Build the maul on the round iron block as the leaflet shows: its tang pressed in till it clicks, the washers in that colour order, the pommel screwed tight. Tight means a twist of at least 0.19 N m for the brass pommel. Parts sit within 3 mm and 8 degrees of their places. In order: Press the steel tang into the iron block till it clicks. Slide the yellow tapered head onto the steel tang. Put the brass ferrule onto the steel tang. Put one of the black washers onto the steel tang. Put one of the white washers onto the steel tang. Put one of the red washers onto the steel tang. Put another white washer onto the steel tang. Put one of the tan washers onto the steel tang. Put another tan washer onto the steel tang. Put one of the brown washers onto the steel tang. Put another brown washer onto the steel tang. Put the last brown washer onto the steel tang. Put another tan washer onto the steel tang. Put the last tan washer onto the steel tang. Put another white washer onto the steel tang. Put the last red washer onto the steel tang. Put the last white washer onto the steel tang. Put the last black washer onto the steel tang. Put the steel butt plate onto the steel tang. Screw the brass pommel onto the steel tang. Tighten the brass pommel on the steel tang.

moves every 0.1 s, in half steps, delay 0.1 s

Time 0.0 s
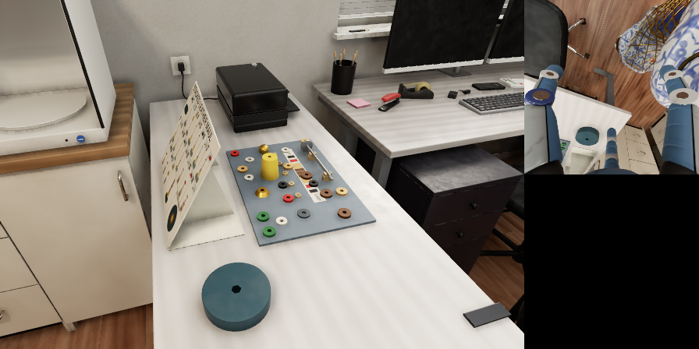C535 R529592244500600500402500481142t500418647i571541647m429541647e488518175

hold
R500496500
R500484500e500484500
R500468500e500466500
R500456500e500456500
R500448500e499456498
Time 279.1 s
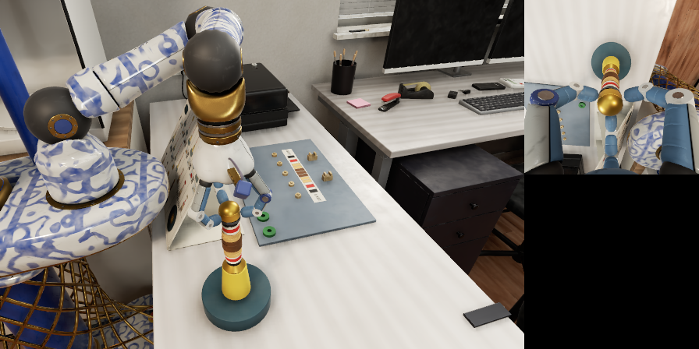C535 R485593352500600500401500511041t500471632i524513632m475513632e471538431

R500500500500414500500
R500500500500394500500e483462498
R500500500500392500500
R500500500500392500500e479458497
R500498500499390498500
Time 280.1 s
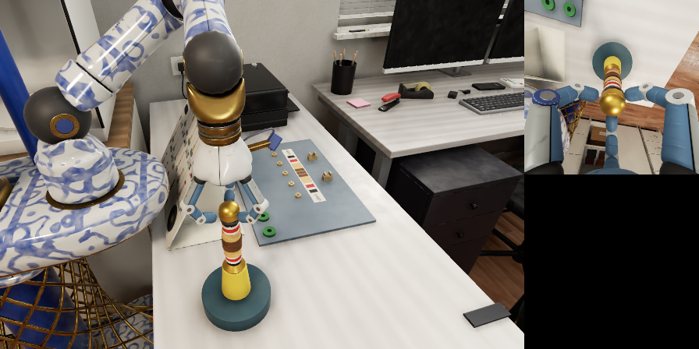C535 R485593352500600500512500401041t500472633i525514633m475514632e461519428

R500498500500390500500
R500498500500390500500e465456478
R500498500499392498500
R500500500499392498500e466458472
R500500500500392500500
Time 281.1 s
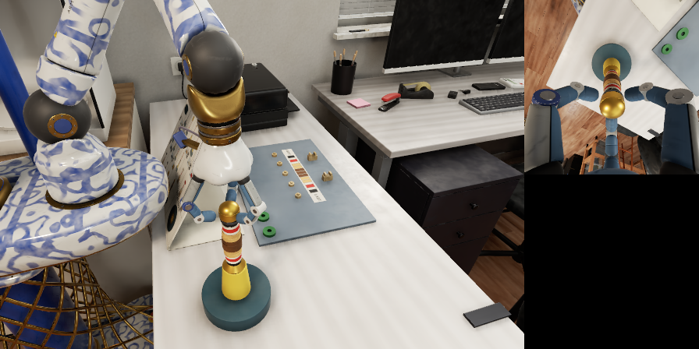C535 R485593352500600500587500550041t500472633i525514633m475514632e443496412

R500498500500392500500
R500498500499392498500e473482468
R500498500499392498500
R500500500498392501500
R500500500498402501500
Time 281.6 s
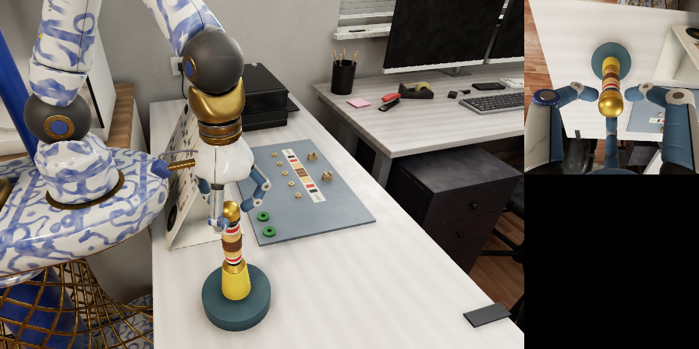C535 R485593352500600500506500600041t500472633i525514633m475514632e435491403

R500498500500440500500
R500498500500478500500
hold
hold
Rt500504500i497499500m503498500
Rt500505500i495498500m504498500
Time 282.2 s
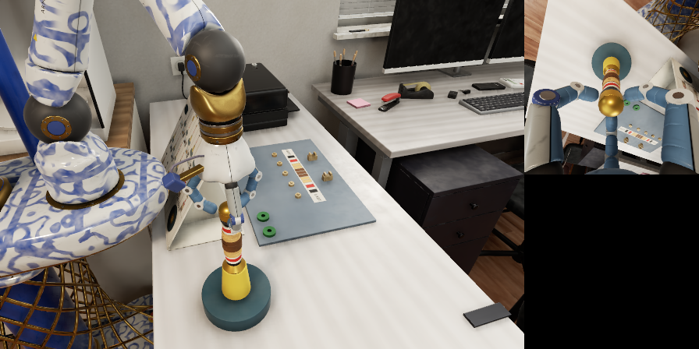C535 R486593352500600500469500595041t500472633i525514633m475514632e432490399

Rt500505500m504498500
Rt500499500i496497500m504498500
Rt500499499i499499499m501499499
Rt500504497i494496496m506496496
Rt500509495i489494493m511494493
R500500500t500511494i486492491m514492491
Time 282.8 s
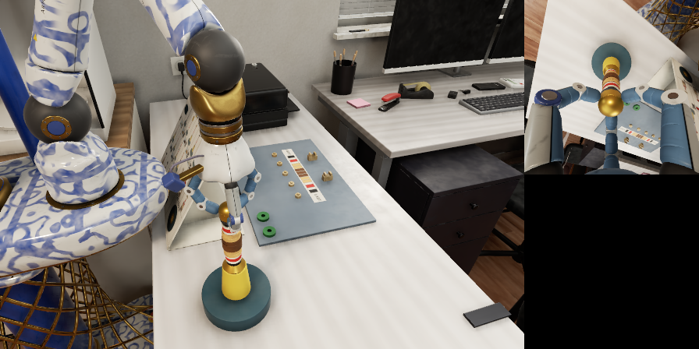C535 R486593352500600500470500595032t500475632i520511632m479512632e432490399

R500500500500510500500t500510495i487493492
R500500500500546500500m513492492e510504516
R500500500500584500500
R500500500502602499500e520512530
R498500501502606499500
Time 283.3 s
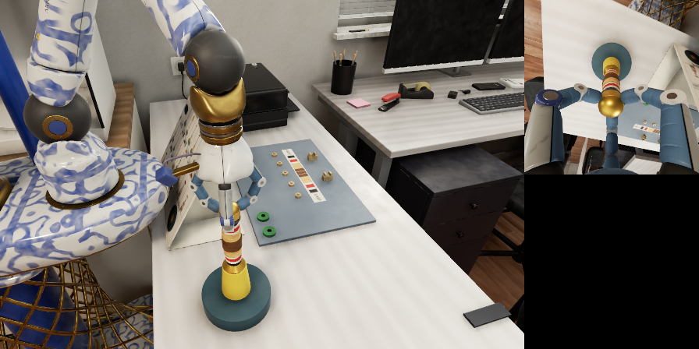C535 R486593352500600500510500599030t500476632i519511632m480512632e435491403

R498500501500606500500e526518535
R498500501501604502500
R498500501501604502500e533524539
R498500499500606500500
R498500499500606500500e535530538
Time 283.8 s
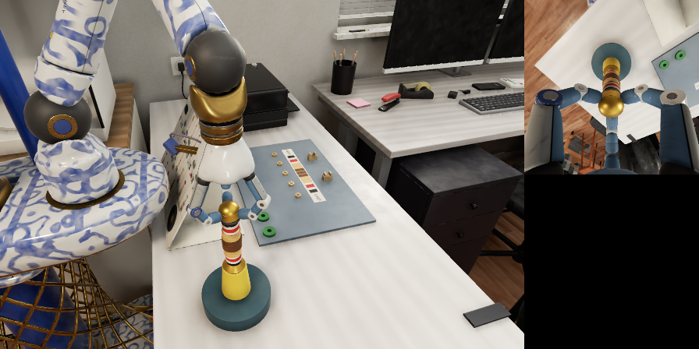C535 R486593352500600500587500549030t500477632i519511632m480513632e443497413

R496500499502606499500t500508496m512490492
R496500501502606499500e537538538
R496500499500606500500
R496500499501604502500
R496500499501604502500e536544528
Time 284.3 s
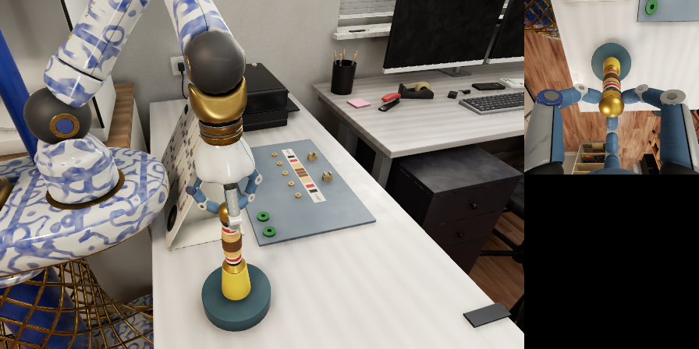C535 R486593352500600500594499466030t500477632i520511632m480513632e450504421

R496500499500606500500
R496500501500606500500e534546526
R496500501502606499500
R496500501500606500500e530548519
R494500502500606500500
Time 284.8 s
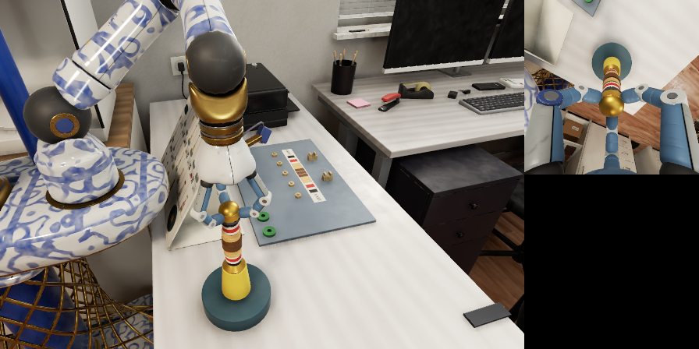C535 R486593352500600500517500401030t500477632i520511632m480512632e461518428

R496500501500598500500
R496500501500574500500e520534507
R496500501500550500500
R496500501500538500500
R496500501501536502500
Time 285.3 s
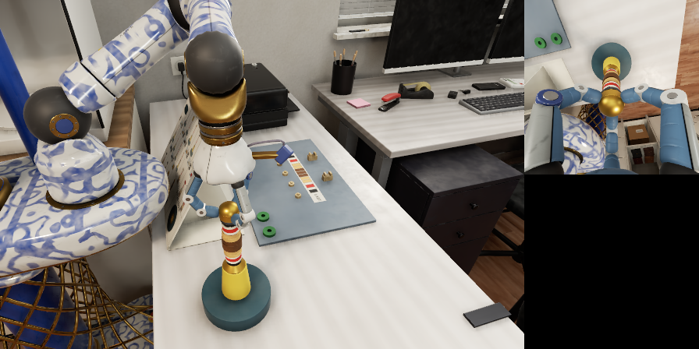C535 R486594351501600499453500412030t500476632i520511632m481512632e465525430

R496500501501536502500
R498500501502536499500i485494491m510490492
R498500501500536500500e509518502
R498500501500536500500
R498498501500536500500
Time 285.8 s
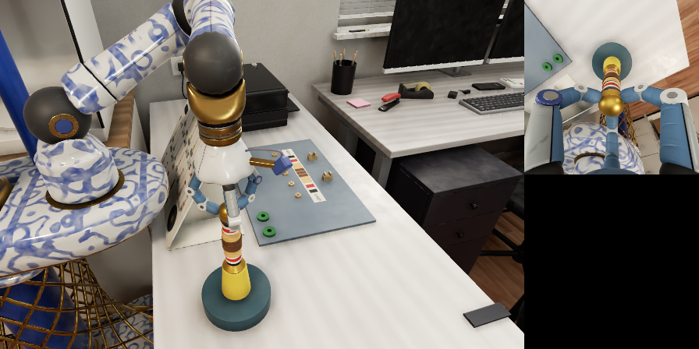C535 R486594351500600499425500434030t500476632i521509632m481512631e467530431

R498498501500534500500
R498498501501526502500t500509495i483497491m508489493
R498498501501518502500
R498498501500514500500
R498498501500512500500e505510503
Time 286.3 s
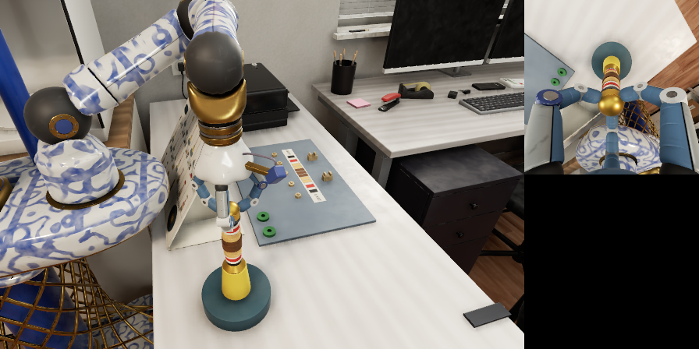C535 R486594352500600500413500452030t500476632i522508632m482512631e468531431

R498498501500512500500i483499491
R500500500500498500500
hold
hold
hold
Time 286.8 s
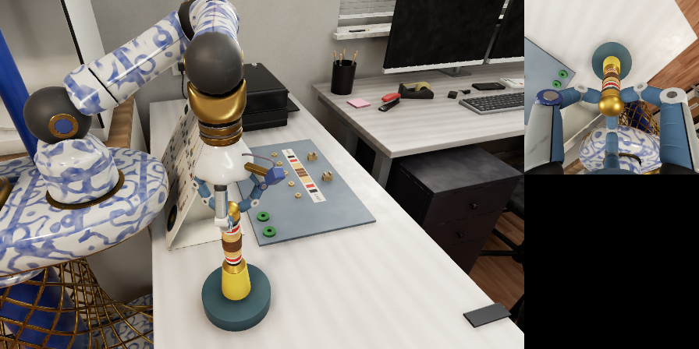C535 R486594352500600500411500454030t500476632i521509632m481511631e468532431

Ri483499491m508488493
Rt500507497i488497494m506491495
Rt500502499i495500498m502497498
R498498501t500499500i501500500m500501500
Rt500499500i501501500m499501500
Rt500498500i501501500m498501500
Rt500498500i501501500
Rt500494500i504504499m495502500
Rt500491504i509508505m490505506
Rt500490507i509508507m489506508
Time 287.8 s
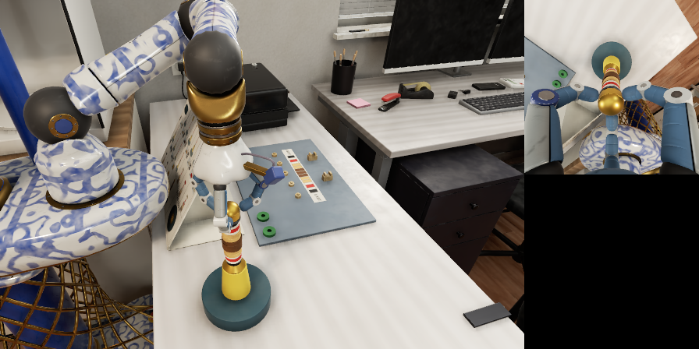C535 R486593352500600500411500454041t500470633i526512632m477514632e468532431

hold
Ri502503503
hold
Rt500499501
Rt500500501
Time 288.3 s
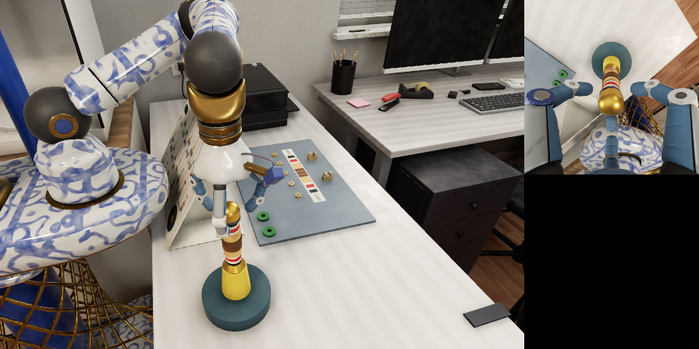C535 R486593352500600500411500454060t500462640i533519639m467519639e468532431

Rt500501500
Rt500500499
R500496500
R500482500
R500466500
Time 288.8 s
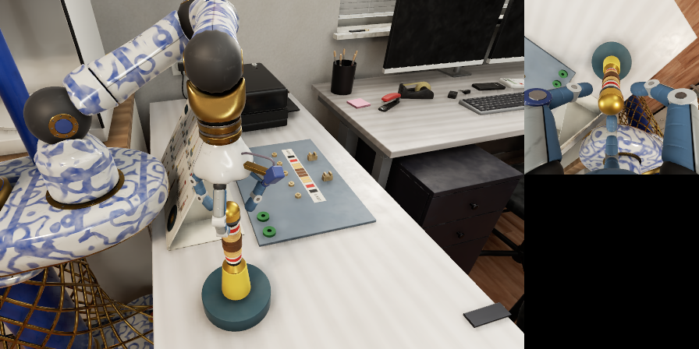C535 R486592352500600500411500454060t500462639i533519639m467519639e468531431

R500444500
R500426500
R499420498
R499424498e489474488
R499440498
